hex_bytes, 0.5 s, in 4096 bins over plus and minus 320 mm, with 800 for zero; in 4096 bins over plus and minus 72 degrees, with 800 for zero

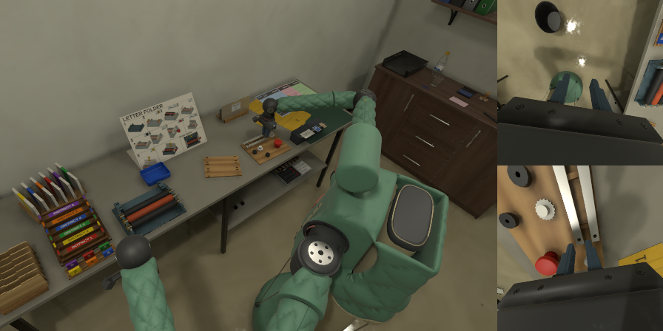R 210 1194 1402, 0 100 0, -59 0 81, 20. L -224 943 370, 1 100 -1, -41 1 91, 38. Base. Camera 2052, 7 72 69, 100 -9 0

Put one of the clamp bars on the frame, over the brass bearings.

8007F88A08027FE7EAD05800800800800800800A74800800800
